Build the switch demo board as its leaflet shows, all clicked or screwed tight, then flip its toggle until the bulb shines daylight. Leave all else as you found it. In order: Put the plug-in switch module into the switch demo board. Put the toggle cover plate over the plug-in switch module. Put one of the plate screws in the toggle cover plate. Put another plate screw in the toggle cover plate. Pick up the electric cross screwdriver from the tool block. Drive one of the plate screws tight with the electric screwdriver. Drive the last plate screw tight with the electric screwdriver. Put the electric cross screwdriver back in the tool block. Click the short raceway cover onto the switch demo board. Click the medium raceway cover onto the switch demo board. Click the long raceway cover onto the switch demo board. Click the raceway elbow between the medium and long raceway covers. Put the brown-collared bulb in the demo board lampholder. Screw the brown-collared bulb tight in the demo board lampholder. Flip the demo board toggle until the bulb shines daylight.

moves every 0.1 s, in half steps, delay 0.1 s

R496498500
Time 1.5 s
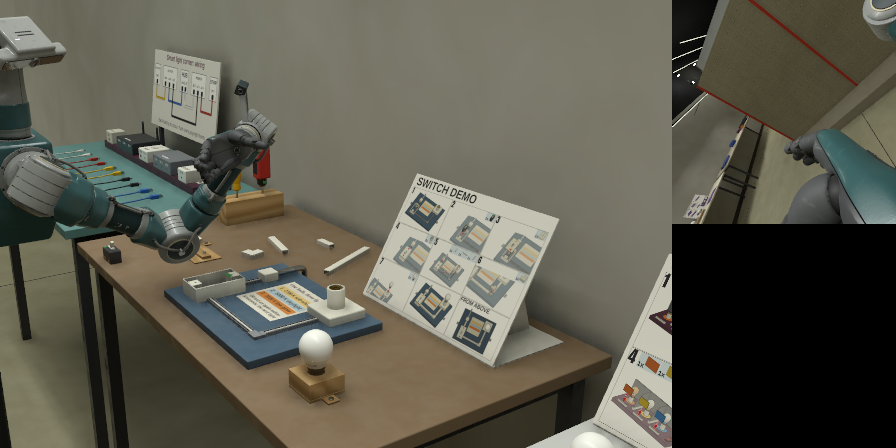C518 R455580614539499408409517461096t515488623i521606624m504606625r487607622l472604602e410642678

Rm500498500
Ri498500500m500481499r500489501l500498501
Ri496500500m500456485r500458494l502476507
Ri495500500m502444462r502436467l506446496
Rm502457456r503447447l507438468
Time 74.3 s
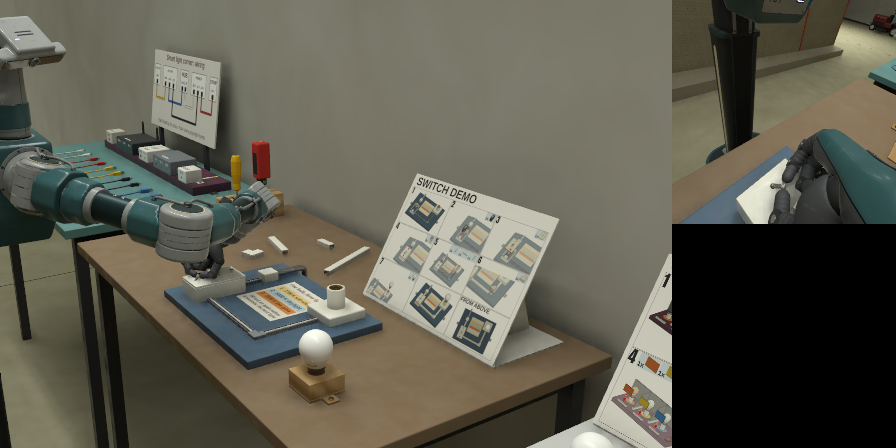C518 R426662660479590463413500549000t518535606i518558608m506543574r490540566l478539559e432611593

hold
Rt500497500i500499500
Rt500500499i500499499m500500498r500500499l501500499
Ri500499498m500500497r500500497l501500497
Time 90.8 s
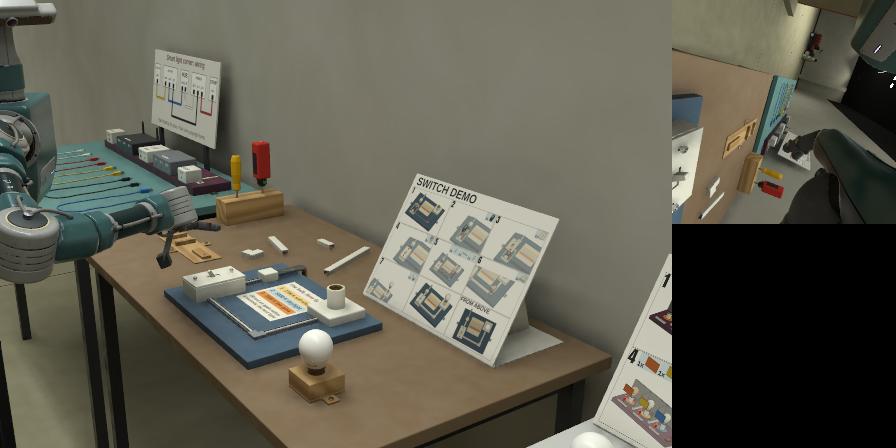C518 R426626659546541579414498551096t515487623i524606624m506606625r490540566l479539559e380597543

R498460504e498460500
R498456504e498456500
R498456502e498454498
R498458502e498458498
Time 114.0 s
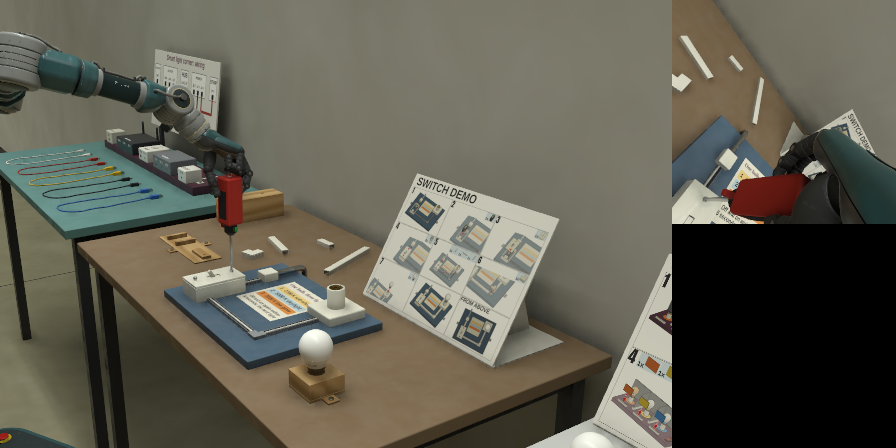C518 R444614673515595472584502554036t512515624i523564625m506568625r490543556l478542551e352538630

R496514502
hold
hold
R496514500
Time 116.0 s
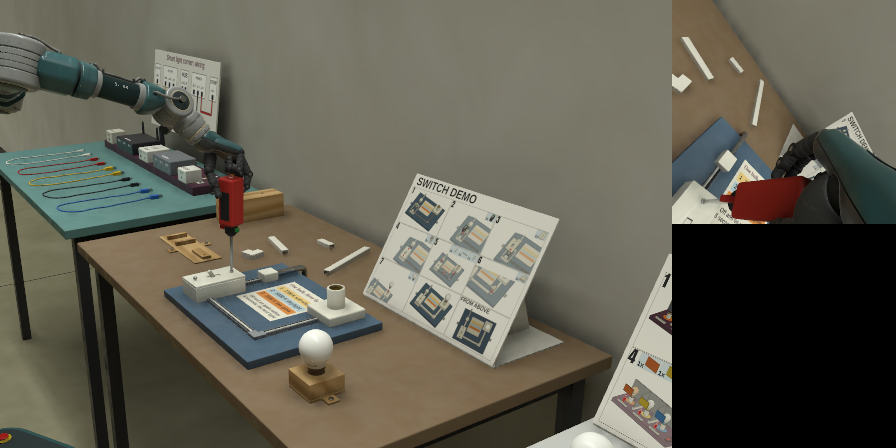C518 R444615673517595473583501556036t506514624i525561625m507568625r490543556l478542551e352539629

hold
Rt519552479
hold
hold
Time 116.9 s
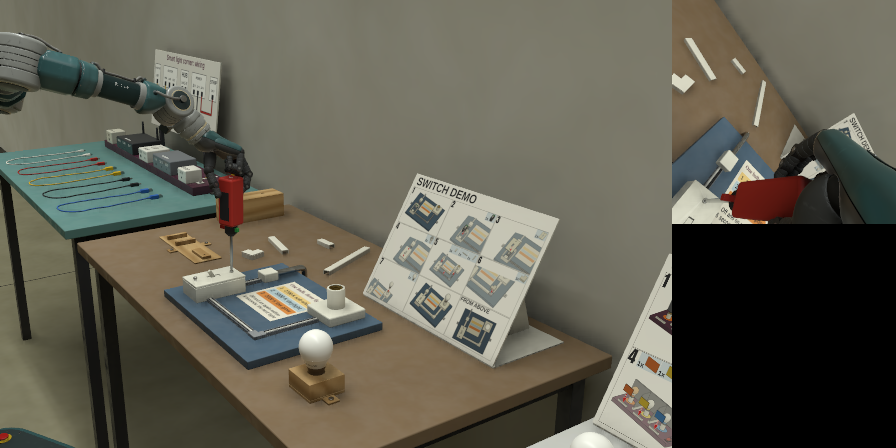C518 R444615673517595473582502557036t508514624i521563625m506568625r490543556l478542551e352538629

R492496502500486502500
R490496501498480502500
R492496502500478502500
R494494502500480500500
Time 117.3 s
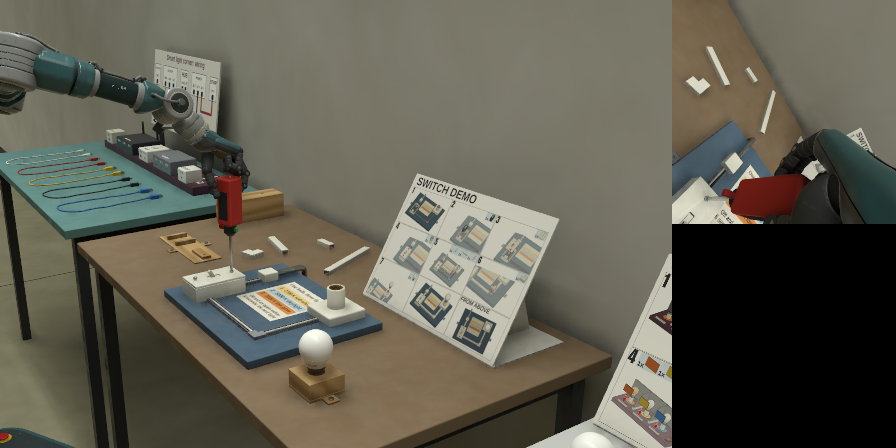C518 R443614673519595475573503568036t513515624i521565625m506568625r490543556l478542550e350538629

R496490504500482500500i499475490
R496482504500488500500
R494472502500490498500t508550479i500473489m500478490
R486454497502484498500t506549480
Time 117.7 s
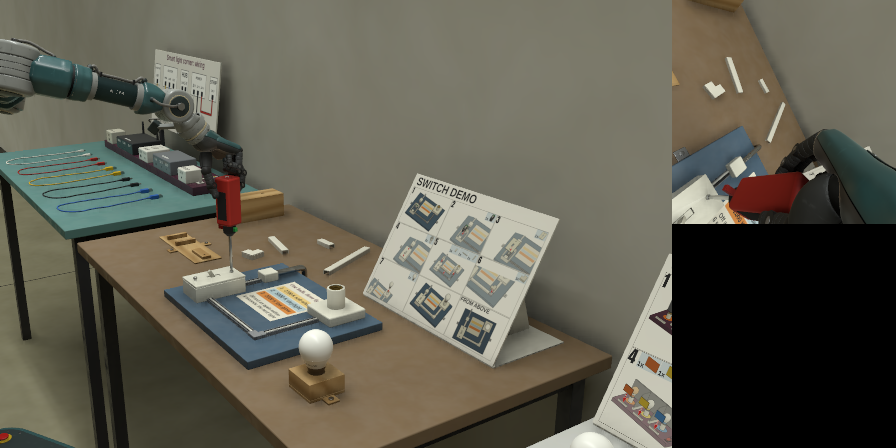C518 R443614672522595477562505578036t521517624i523567626m506568625r490543556l478542550e348541627

R475440490502474498500t500549480i498473489
R461458480500458500500
R462476472502446500500
R460488468502440502500t502550480i490476490
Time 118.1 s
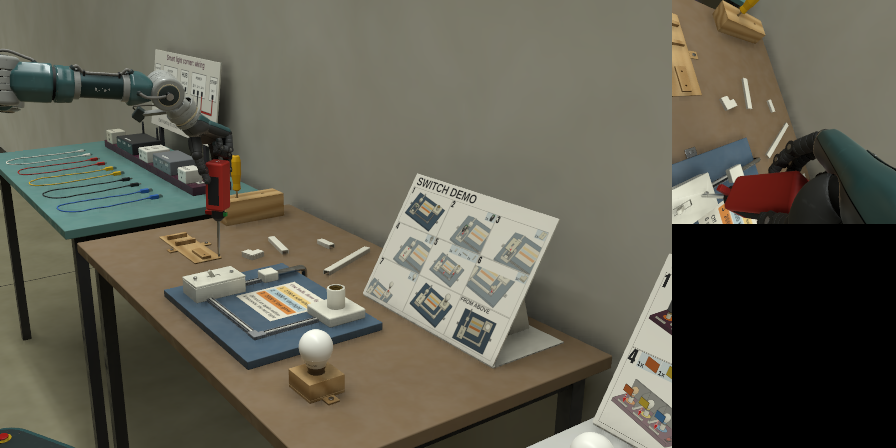C518 R437604670528595484542503591036t519515624i530565626m508568625r490543556l478542550e342546623

R458496469502436502500
R456500471500434500500t505550480m497477489
R454502471500436500500
R455510473500438502500
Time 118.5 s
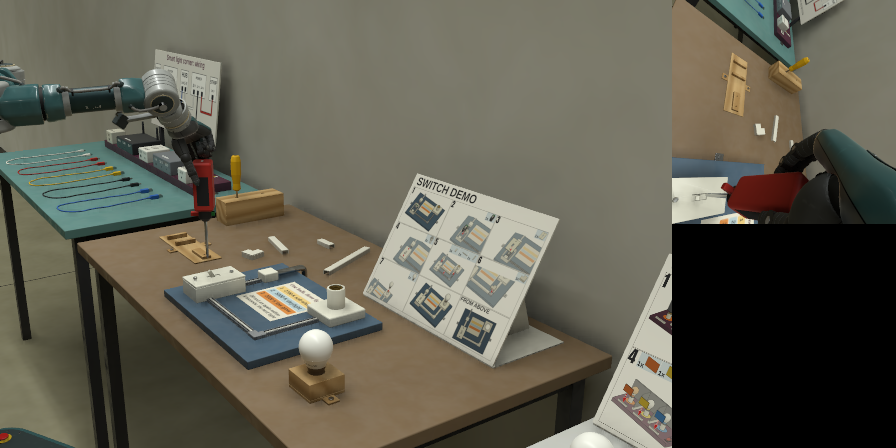C518 R429603663533594500496502600036t520516624i521567626m505567625r490543556l478542550e338558620

R461518476500444504500
R473522482500456504500
R481520489500472502500
R488512497498486502500
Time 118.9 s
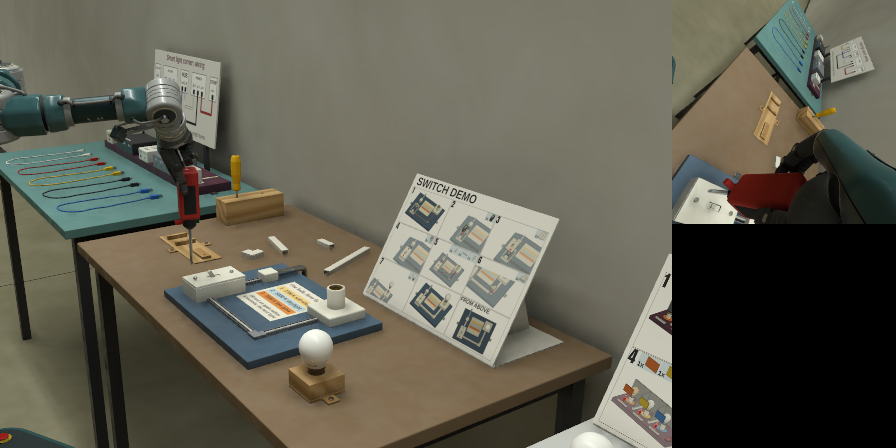C518 R422607658530595513460501592035t524517624i521567626m504566625r490543556l478542550e339563621

R494502502t498549480i499473489m502480490
hold
hold
hold
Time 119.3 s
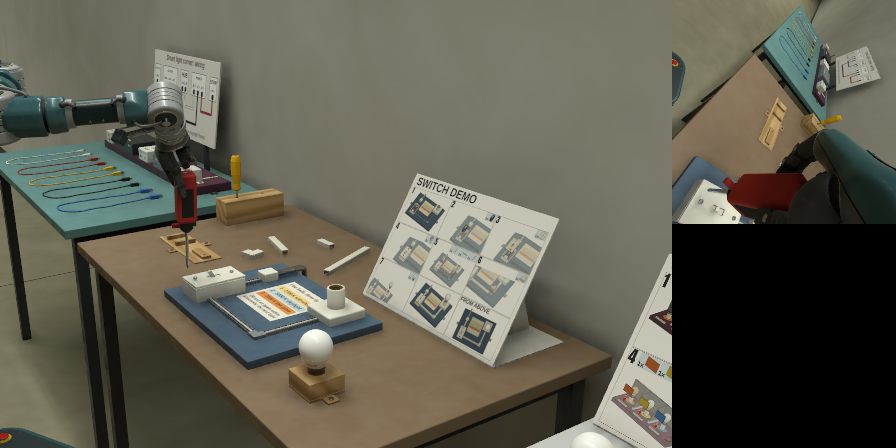C518 R421608658529595513457501590035t524517624i519567626m506566625r490543556l478542550e340563621

Rt497549480
R498500504
hold
Rt496549480
hold
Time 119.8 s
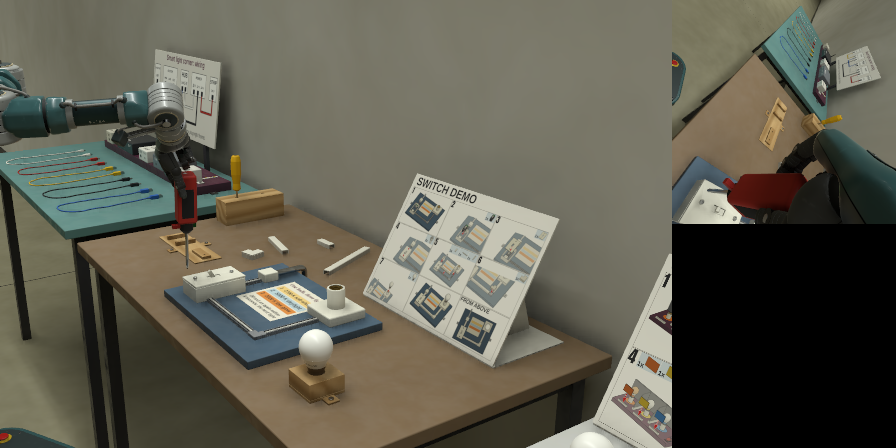C518 R421608658529595513457501590035t523517624i519567626m506566625r490543556l478542550e340563621

hold
R504498502498500498500
R508500502498500496500
R510504501496500496500
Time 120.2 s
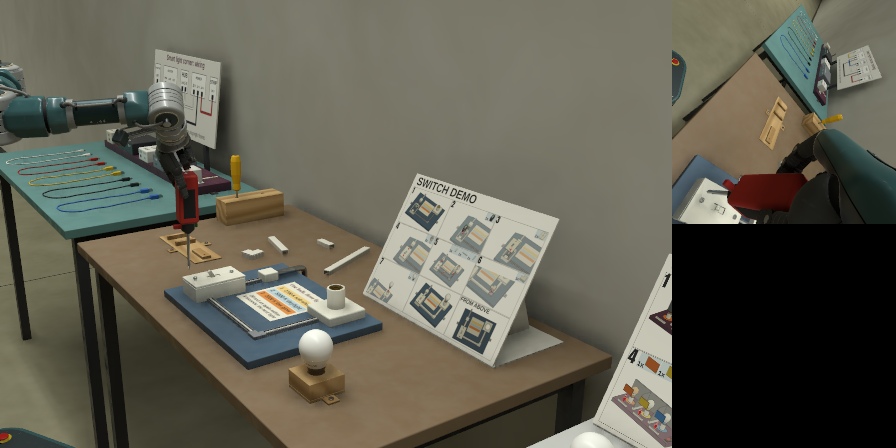C518 R422608658530595512457502590035t521517624i519567626m507566625r490543556l478542550e340563621

R510506501494500496500
R506504502
R502504502t497549480
hold
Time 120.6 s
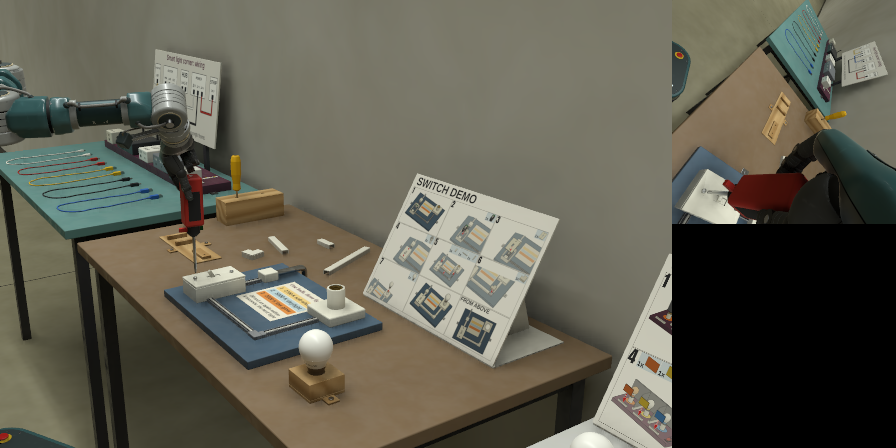C518 R424610657532594510457505590035t521517624i519567626m507566625r490543556l478542550e342563622

hold
hold
hold
R494500506
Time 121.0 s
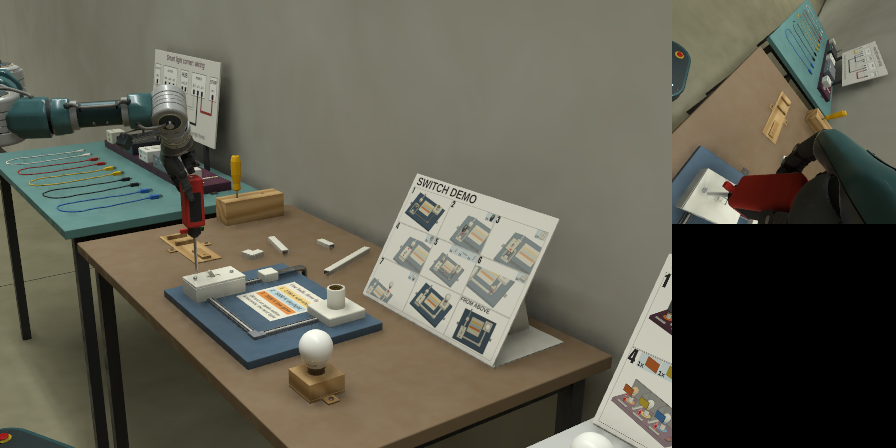C518 R424610657532594510457505590035t519517624i519567626m507567625r490543556l478542550e342564622

R492502506
R494504506
R496508504
R498510504
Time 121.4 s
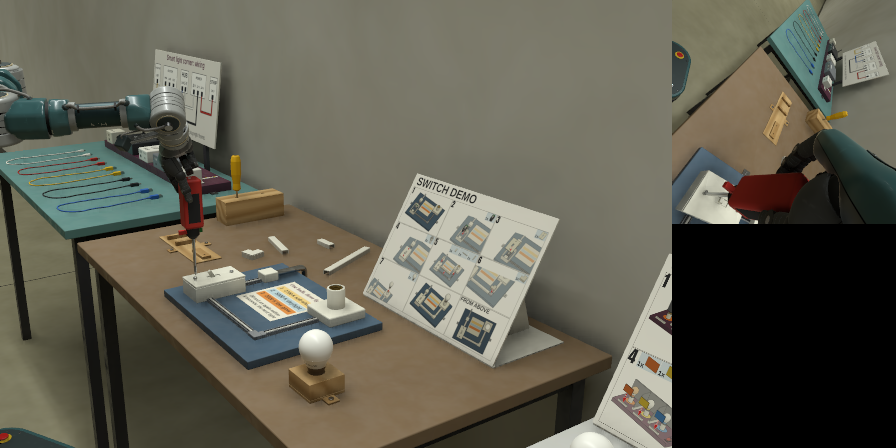C518 R423612658532594510457505590035t519517624i519567626m507567625r490543556l478542550e341564621

R498508504
hold
hold
hold
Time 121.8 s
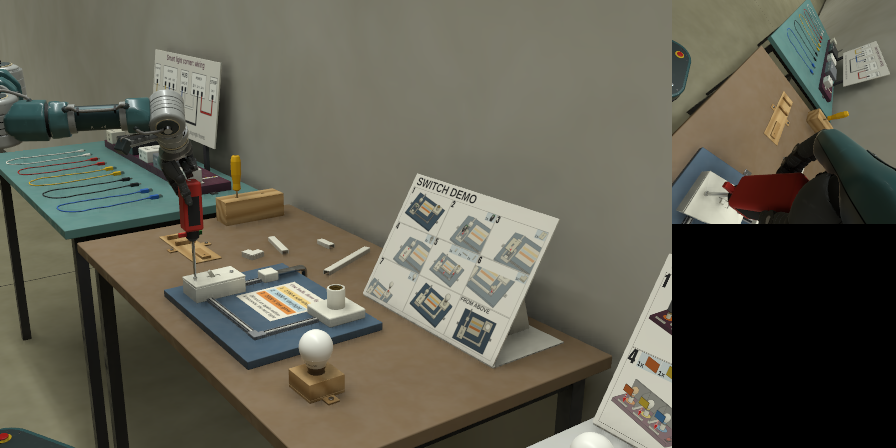C518 R423613658532594510457505590035t519517624i519567626m507567625r490543556l478542550e341565621

R500494502
R498488502
R498482504i501473489m498478489
R498480504
R498490502
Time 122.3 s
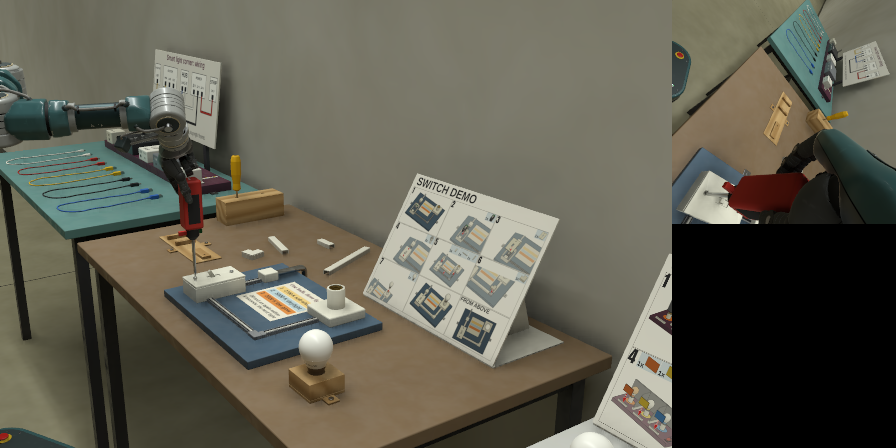C518 R423611658532594510457505590035t519517624i520567626m506567625r490543556l478542550e341564621

R498498502i499474490m502479490
R498500504
hold
R498498504i498475491m500477489
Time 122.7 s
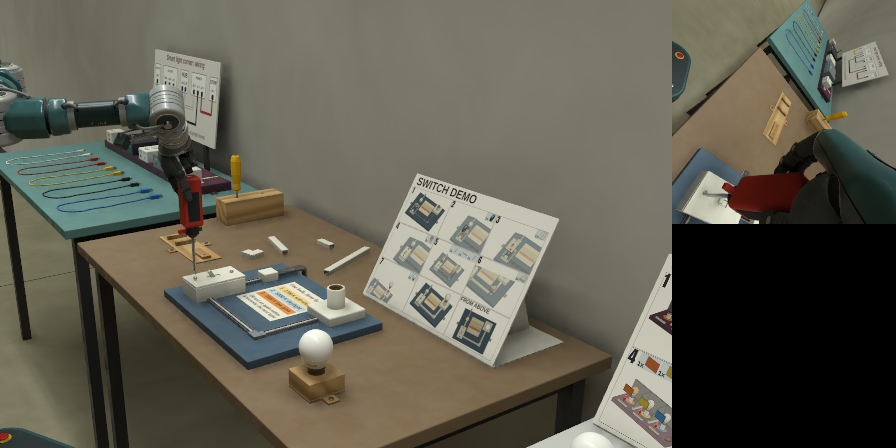C518 R423611658532594510457505590036t518517624i522567626m505568625r490543556l478542550e341564621

hold
hold
R498494508
R497494512t503548480i497476491
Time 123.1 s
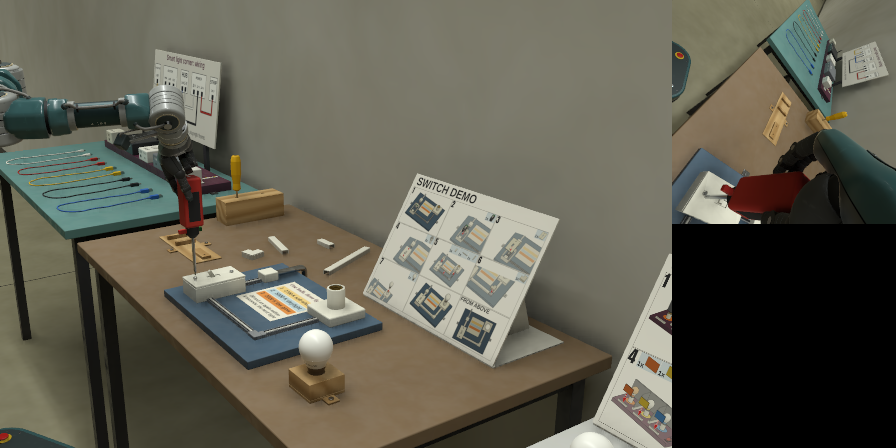C518 R423611658532594510457505590036t516517624i524567626m505568625r490543556l478542550e340564621

R497498510
R498502506
hold
R498498504t504548480
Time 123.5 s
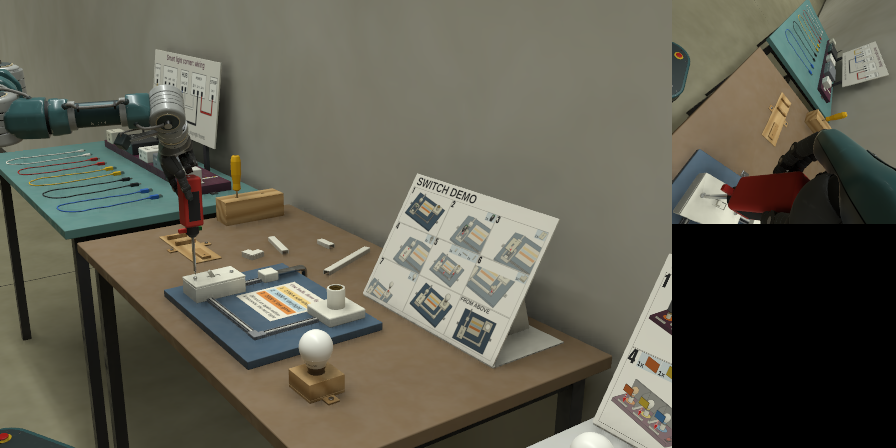C518 R422611659532594510457505590036t517517624i523567626m505568625r490543556l478542550e340564621

hold
hold
R498500504
R498502506
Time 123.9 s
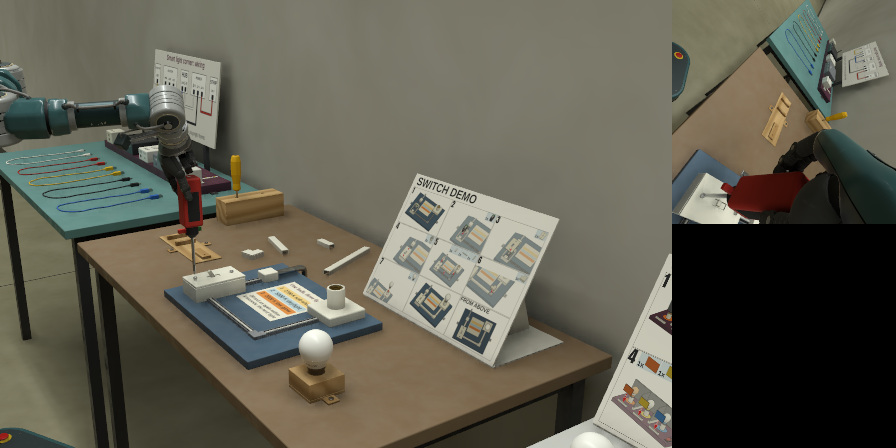C518 R422611659532594510457505590036t518517624i523567626m505568625r490543556l478542550e340564621

R498506506
R498508504t504548480
R498506504
R498504504
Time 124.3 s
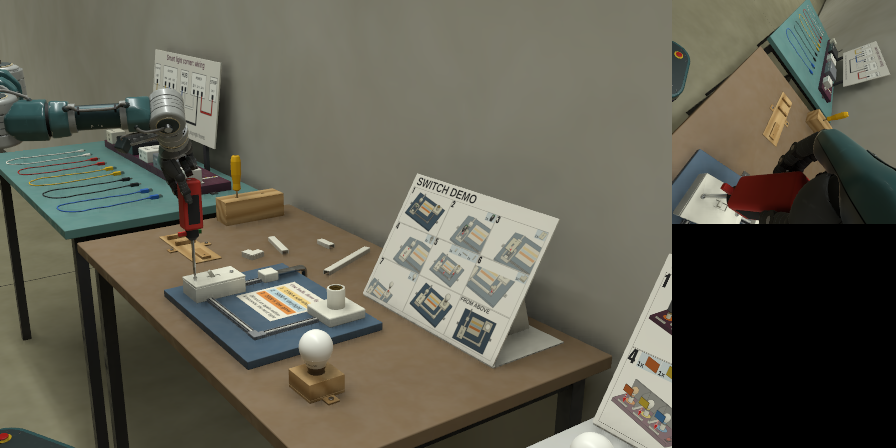C518 R422613659532594510457505590036t519517624i523567626m505568625r490543556l478542550e340565621

hold
hold
hold
R500508502
R502514504
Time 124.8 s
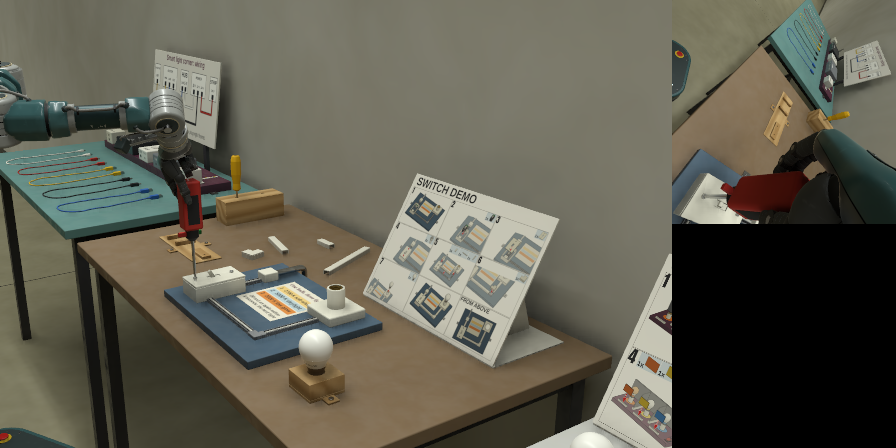C518 R422613659532594510457506590036t519517624i523567626m505568625r490543556l478542550e340565621

R502516504t505548479i497475490
R502516502
hold
hold
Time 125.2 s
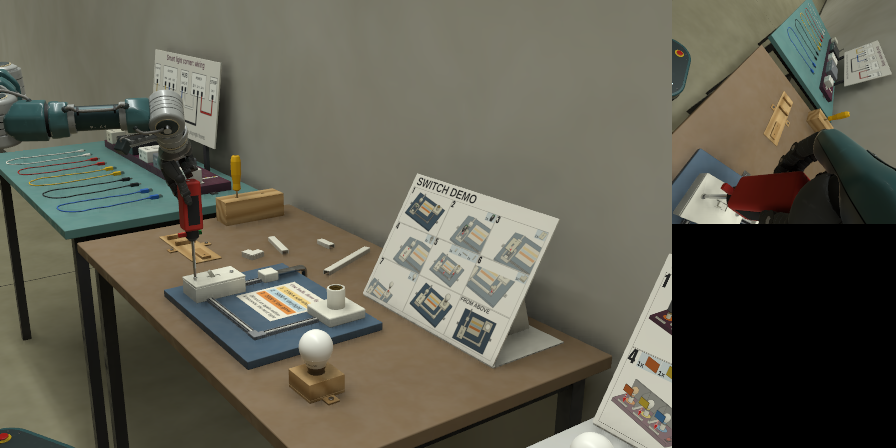C518 R422613660533594510457506590036t519517624i522567626m505568625r490543556l478542550e341565622

hold
hold
R500514502
hold
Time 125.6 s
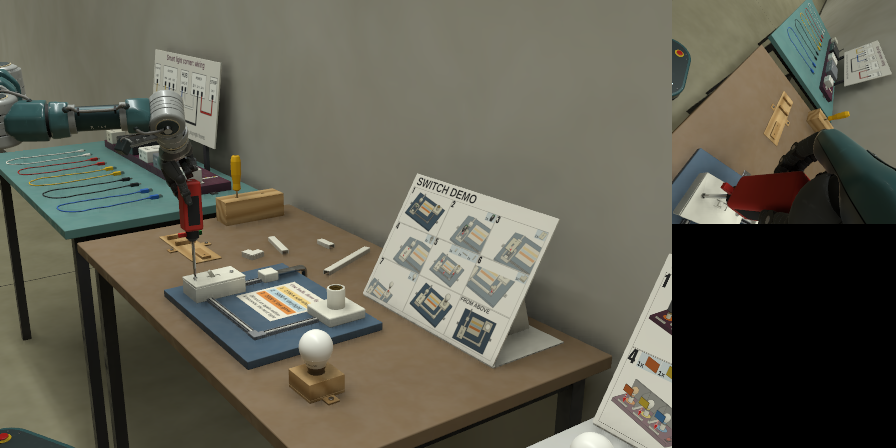C518 R422614660533594510457506590035t519517624i522567626m505568625r490543556l478542550e341565622

hold
hold
hold
R500514502
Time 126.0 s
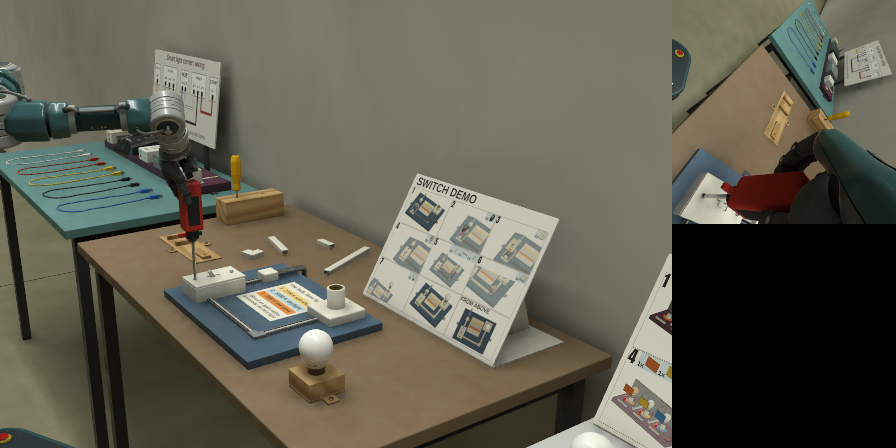C518 R422614660533594509457506590035t519517624i522567626m505568625r490543556l478542550e341565622

hold
hold
hold
hold
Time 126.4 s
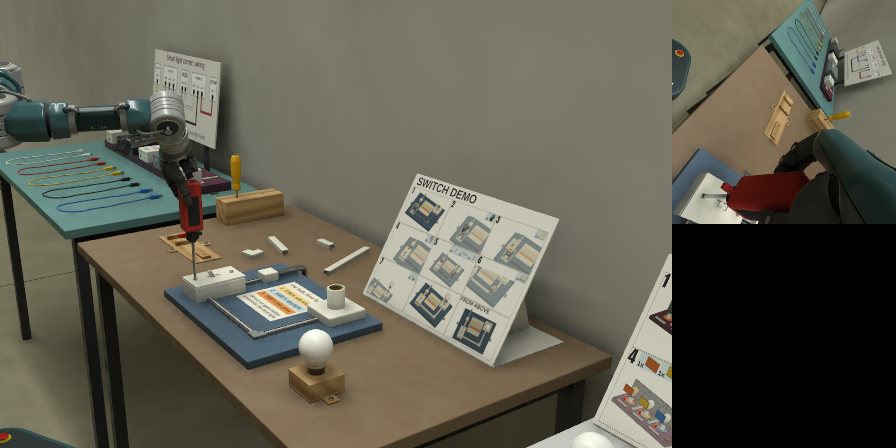C518 R422614660532594509457506590035t519517624i522567626m505568625r490543556l478542550e341565622

hold
hold
hold
R500512500
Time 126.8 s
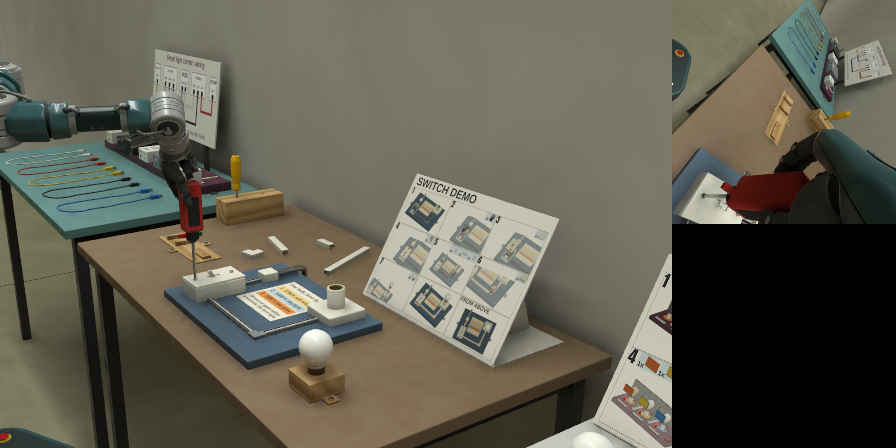C518 R422614660532594509457506590035t520517624i522567626m505568625r490543556l478542550e341565622

hold
R500512502
hold
Rt505548480i498474490
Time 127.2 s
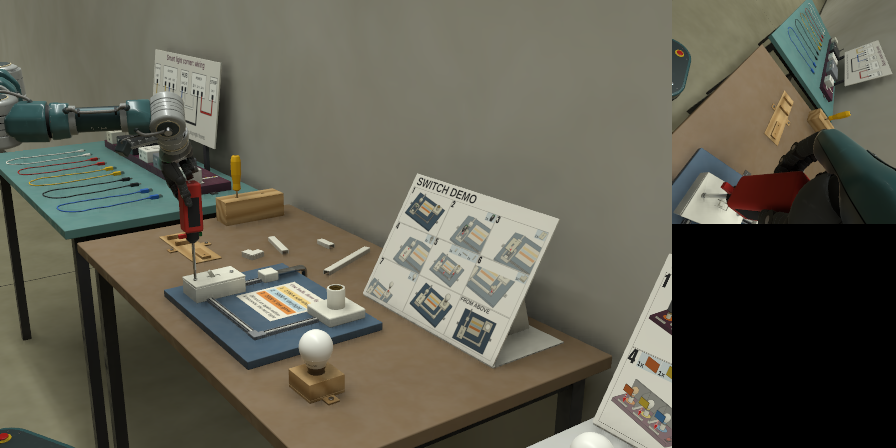C518 R422614660532594510457506590035t520517624i522567626m505568625r490543556l478542550e341565622

hold
R498512502
Ri498477491
R498510500500502500500t515551479i498481493
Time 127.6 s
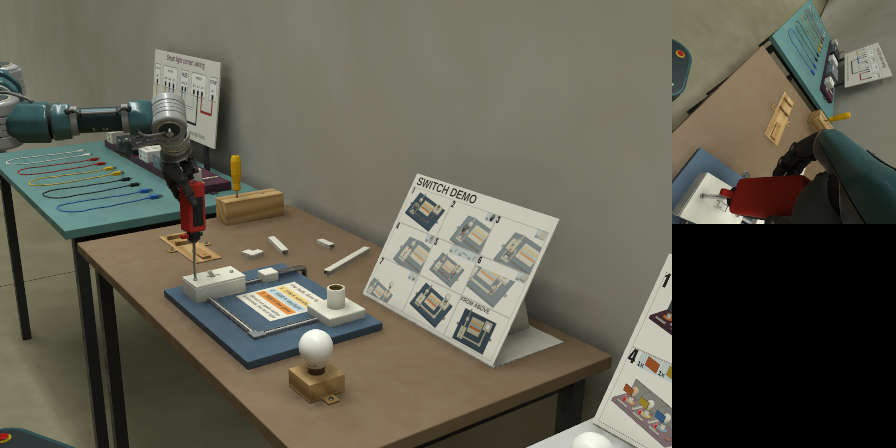C518 R423615660532594511455505589036t510514624i524563625m506568624r490543556l478542550e341565622

hold
Rt518552478i496483494
hold
hold
Rt519552478i497481493
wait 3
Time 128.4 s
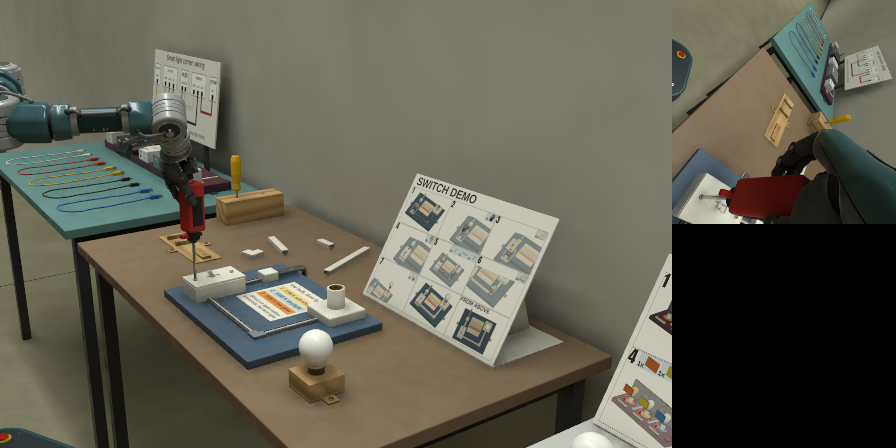C518 R422615660532594511454505589036t513514624i526563625m506568624r490543556l478542550e342566622

R498512498
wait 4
R500508498
R498504498
R498500498500504500500
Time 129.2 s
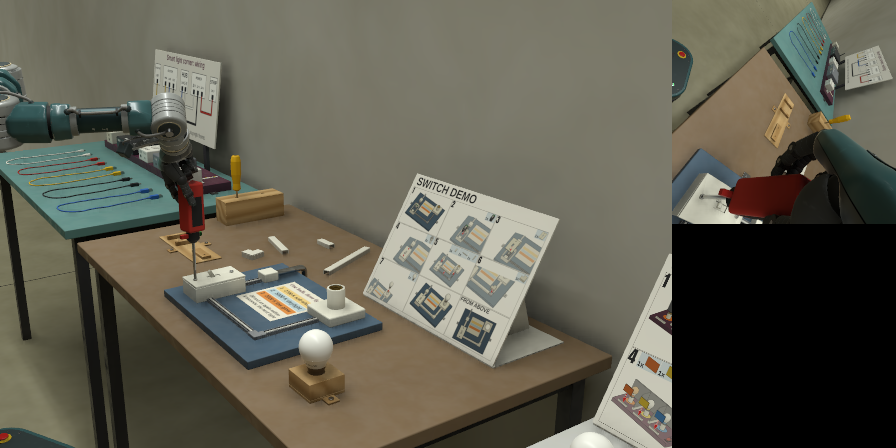C518 R422614660532594511454505589036t514515624i526563625m506568625r490543556l478542550e341566622

R496498498500500500500i495480493
R496496498500492500500
R496496498500484500500
R494496498500480500500i496477491
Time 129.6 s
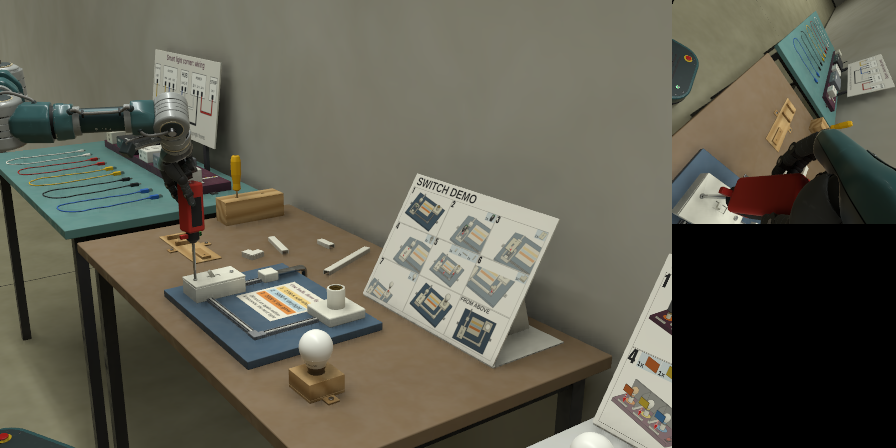C518 R422614659531594514446505584036t517515624i525565626m506568625r490543556l478542550e343565622

R494494498500478500500
R496492498500480500500
R496490500500484500500
R496482506500490500500t508551478i494475490m499479490
